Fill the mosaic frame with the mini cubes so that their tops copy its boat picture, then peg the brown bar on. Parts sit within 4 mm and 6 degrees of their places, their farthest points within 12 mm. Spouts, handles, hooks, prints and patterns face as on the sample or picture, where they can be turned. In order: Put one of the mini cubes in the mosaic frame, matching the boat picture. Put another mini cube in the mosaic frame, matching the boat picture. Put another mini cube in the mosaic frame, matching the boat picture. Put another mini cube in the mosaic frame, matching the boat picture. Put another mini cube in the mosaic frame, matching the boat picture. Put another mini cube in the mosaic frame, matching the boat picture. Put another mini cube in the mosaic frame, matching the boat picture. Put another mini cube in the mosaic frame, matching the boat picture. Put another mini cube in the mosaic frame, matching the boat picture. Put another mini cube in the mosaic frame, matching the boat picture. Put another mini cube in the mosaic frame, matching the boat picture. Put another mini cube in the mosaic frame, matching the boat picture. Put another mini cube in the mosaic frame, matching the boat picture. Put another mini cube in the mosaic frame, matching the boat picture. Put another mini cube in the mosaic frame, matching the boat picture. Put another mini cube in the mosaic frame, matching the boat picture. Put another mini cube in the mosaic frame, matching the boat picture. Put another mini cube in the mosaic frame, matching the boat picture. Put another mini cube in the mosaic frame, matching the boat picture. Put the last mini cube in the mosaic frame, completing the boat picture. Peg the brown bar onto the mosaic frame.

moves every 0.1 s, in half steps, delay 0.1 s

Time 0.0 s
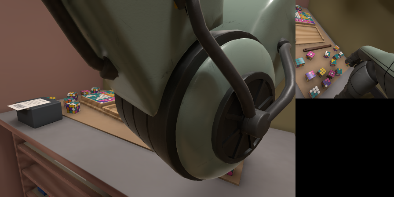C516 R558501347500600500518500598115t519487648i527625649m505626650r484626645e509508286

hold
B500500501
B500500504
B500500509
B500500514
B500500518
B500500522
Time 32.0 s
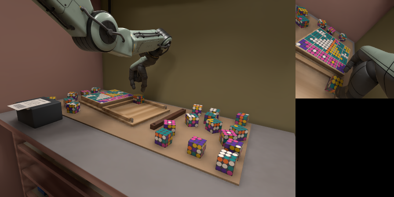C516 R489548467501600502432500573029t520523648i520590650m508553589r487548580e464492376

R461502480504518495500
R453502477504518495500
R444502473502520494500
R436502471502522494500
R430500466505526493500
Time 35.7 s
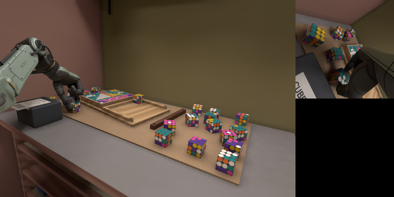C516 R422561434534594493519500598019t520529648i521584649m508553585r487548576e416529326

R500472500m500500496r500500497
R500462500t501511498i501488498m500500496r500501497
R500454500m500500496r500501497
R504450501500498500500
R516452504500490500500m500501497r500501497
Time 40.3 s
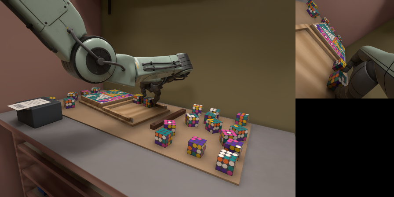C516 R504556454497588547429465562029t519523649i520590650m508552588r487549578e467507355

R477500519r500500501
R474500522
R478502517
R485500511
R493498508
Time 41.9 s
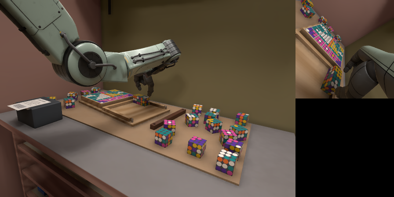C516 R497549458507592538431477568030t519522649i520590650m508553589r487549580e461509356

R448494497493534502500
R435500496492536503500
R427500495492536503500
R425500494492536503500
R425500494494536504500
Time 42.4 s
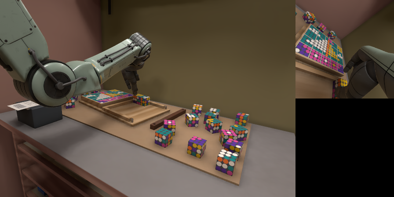C516 R481548456516595527458482589030t519522649i520590650m508553589r487549580e445520348

R427500495493536506500
R428500493493536506500
R428500493493536506500
R425500494495536507500
R427498495495536507500
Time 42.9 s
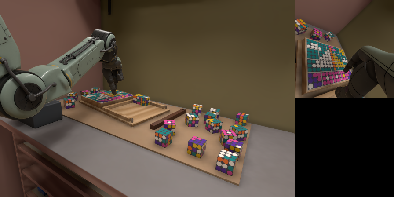C516 R461548454518597515492486599030t519522649i520590650m508553589r487549580e431525341

R428500493494536509500
R429500494496538509500
R429502494496538509500
R428500493496536509500
R428498493496536509500
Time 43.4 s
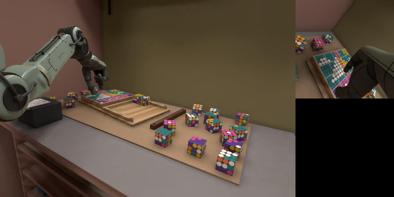C516 R441548452514599506528491596030t519522649i520590650m508553589r487549580e422526339

R428500493496538509500
R429500494496538509500
R429500494499536508500
R431504494501536509500
R440518494500538511500
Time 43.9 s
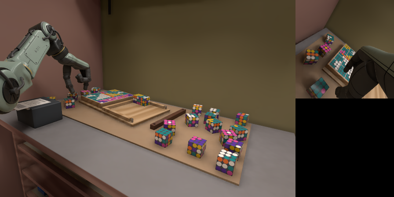C516 R421548450507600501560495580030t519522649i520590650m508553589r487549580e415525343

R453528494498536510500
R469528496500528506500
R484520498500518504500
R492510499501510503500
R498502499
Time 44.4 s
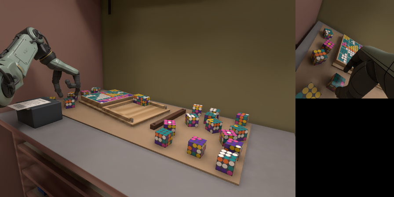C516 R411554448501600500579499561030t519522649i520590650m508553589r487549580e410523347

hold
hold
R500508500
R500516500
R500524500499498502500
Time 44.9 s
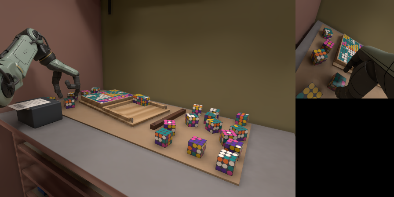C516 R411555448500600500580499560030t519522649i520590650m508553589r487549580e410523347

R500526500t500502500i500497500
R500522500500500500500t500505500i500494500
R500516500i500494500
R500508500t500504500i500495500
Rt500504500
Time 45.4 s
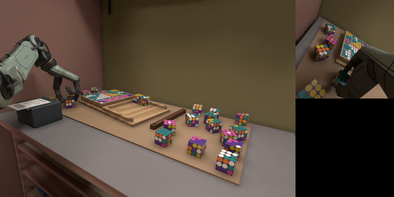C516 R411561448500600500579500561023t519527649i520584650m508553589r487549580e410524346

Rt500502500i500496499
R500502500t500506499i501491498m500500498r500500498
Rt501511498i502487497m500500496r500500496
Rt501512497i502487497
R500500500t501513497i502486497m500500496r500500497
R500494500m500500496r500500497
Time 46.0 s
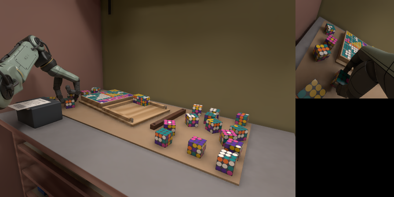C516 R411561448500600500579500561020t519528649i520582650m508553586r487549576e410524345

R500484500m500500496r500500497
R500472500m500500496r500501497
R500460500m500500496r500501497
R500454500
R502450501500502500500m500501497r500501497
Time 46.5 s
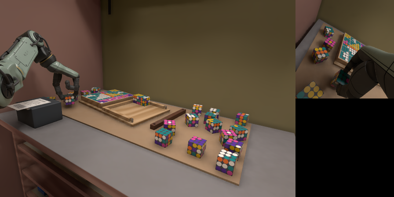C516 R411556448500600500579500561020t519528648i520582650m508553579r487550571e410523347

R513452501500510500500
R523458503500520500500
R538474507498530499500m500500499r500501498
R553490508498534499500
R564498508500534500500
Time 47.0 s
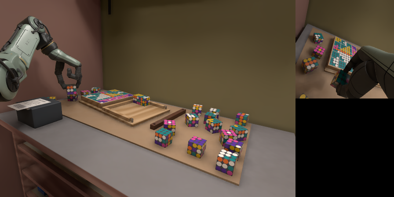C516 R416544449500600500587500549021t519528648i520582650m508554576r487551568e409521353

R572500509500534500500
R574500510500536500500
R574500510500536500500
R575498510499534497500
R575498510499534497500
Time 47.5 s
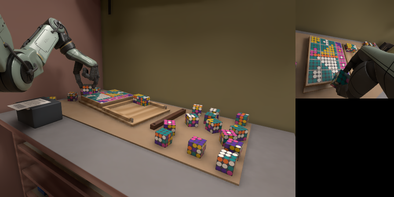C516 R435544452499600500598501517021t519528648i520582650m508554576r487551567e414517362

R574500510500536500500
R574500510500536500500
R574498510500534500500
R574498510501534498500
R574500510501534498500
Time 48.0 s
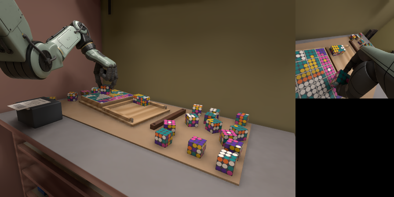C516 R455544454499600500599501484021t519528648i520582650m508554576r487551567e421510372

R574500510500534500500
R574498508500536500500
R572498509501536498500
R561500509501534498500
R547502506500532500500
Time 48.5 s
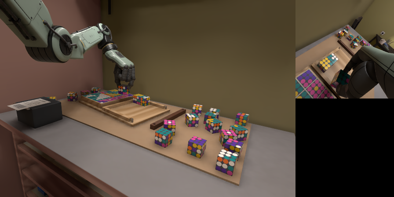C516 R476544457500600500587500452021t519528648i520582650m508554576r487551567e432499384

R533508504500526500500
R519512501500518500500
R508508501500510500500
hold
hold
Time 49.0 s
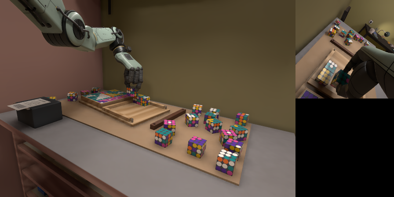C516 R484546458500600500575500434021t519528648i520582650m508554576r487551567e438488391

hold
R501512498499500502500
R503526499499502502500
R503534499499502502500
R502534501
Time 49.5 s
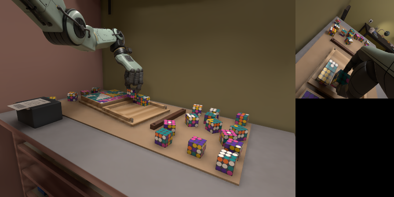C516 R484549458499600499575500433021t519528648i520582650m508554576r487551567e439487392

R501528503
R500524504t501510498i501490498
R500518504t500503499i500497499
R499512504t500499500i500501500
R499506502
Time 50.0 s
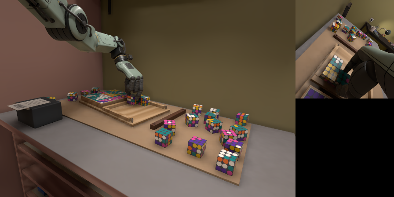C516 R485557458498600499574501433022t519527648i520582650m508554576r487551567e439484394

R499504502t500499500
Ri500501500
Rt501497500i500503500
Rt501495500i500506500m500499504r500499504
Rt500497500m500499507r500498506
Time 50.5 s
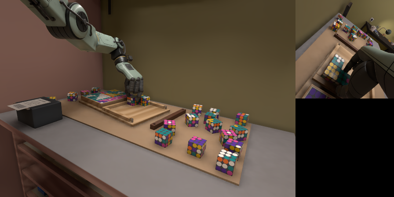C516 R485558459498600499574501433025t519525648i520585650m508554576r487551567e439483395

Rm500500507r500499507
Rm499500507r500499507
R501498498m499500506r500499506
R501490498i500499500m500499505r500499504
R500482500i500499500m500500502
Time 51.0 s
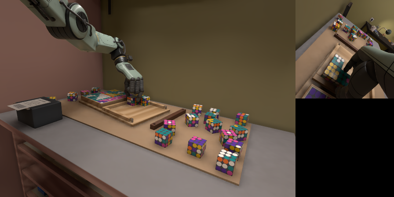C516 R485558459498600499574501433030t519522648i520590650m508553586r487549577e439484394

R500470500m500500502r500500501
R501462498500502500500
R513464490501504498500m500500501
R526474478503508497500
R544486464504510495500
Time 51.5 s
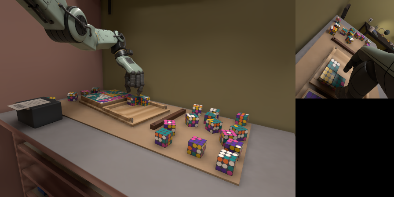C516 R486550458499600500573501432030t519522648i520590650m508552590r487549579e439486392

R560496453505512493500
R574500443505514493500
R583500438505512493500
R584500434505512493500
R584502434505514493500
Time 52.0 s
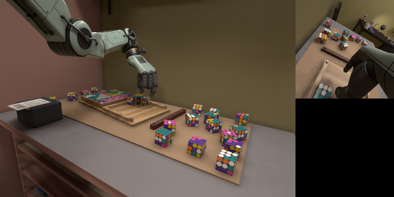C516 R503548445504600505565501424030t519522648i520590650m508552590r487549579e446496382

R584500434505514493500
R584500434506512491500
R584500434504512491500
R584500434504512491500
R586500435503512493500
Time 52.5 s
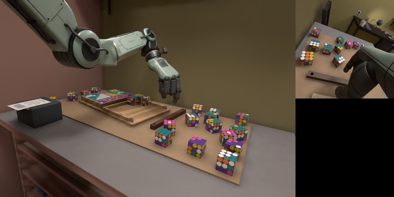C516 R527548426512599509556501417030t519522648i520590650m508552590r487549579e455502371

R584502434503514493500
R583500436504514491500
R583500436504512491500
R583500436504512491500
R584500434504514491500
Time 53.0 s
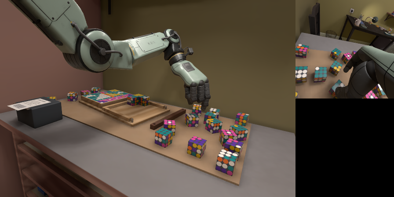C516 R551548408520597511545501411030t519522648i520590650m508552590r487549579e465502364

R584502434504514491500
R583504438504512491500
R570516448502512490500
R553528459501512492500
R534526473503510493500
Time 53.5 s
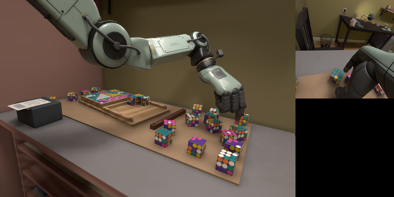C516 R573550391529595511534500406030t519522648i520590650m508552590r487549579e476498358

R519520484502506494500
R509510493
hold
hold
hold
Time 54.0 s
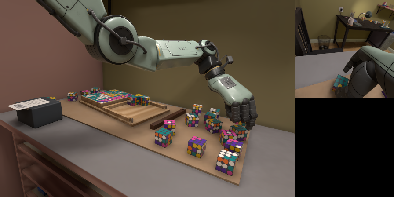C516 R579554387532594511530501404030t519522648i520590650m508552590r487549579e479496357

R497500501500502500500
hold
R500502500
R500510500
R500520500
R500526500
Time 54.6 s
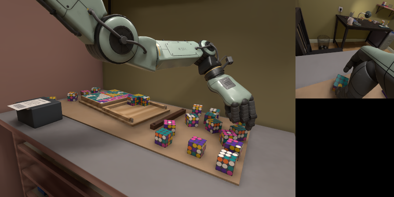C516 R579555387532594510529501404030t519522648i520590650m508552590r487549579e480496357

R500526500t500503501i500496500
R500520500t500505500i500494500
R500512500t500505500i500494500
Rt500505500i500495500
Rt500504500
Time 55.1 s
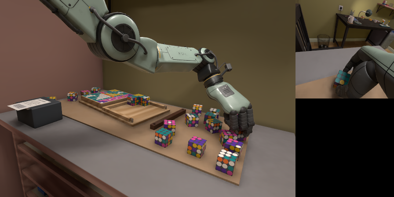C516 R579561387532594510529500404023t520526649i520585650m508552590r487549579e480495358

Rt500502499i500495499
Rt500506499i501491498m500500497r500500497
Rt501511498i502486497m500500496
Rt501512497i502488497m500500496r500500496
R500496500t501514497i502487497m500500496r500500497
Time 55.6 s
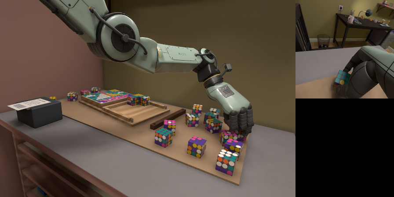C516 R579561387532594510529501404020t520527649i520582650m508552586r487549577e480495358

R500490500m500500496r500500497
R500478500m500500496r500500497
R498466499
R500458500m500500496r500501497
R500454500
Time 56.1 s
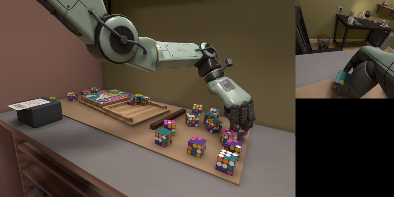C516 R579556387532594510529501404020t519528648i520581650m508552581r487549572e480496357

R497452503498494499500m500500497r500501497
R490452509498484499500m500501498r500501497
R480464518500474500500
R472482523500468500500
R465494529500464500500
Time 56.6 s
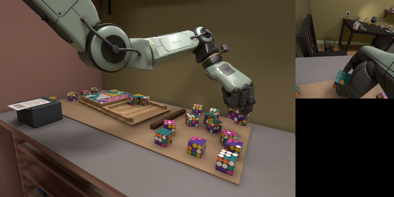C516 R576544390531594515542500409021t519528648i520581650m508553576r487551568e476501355

R457500537500462500500
R454502540500464500500
R454500540501464498500m500501499r500501500
R456500541501464498500
R454500540500464500500
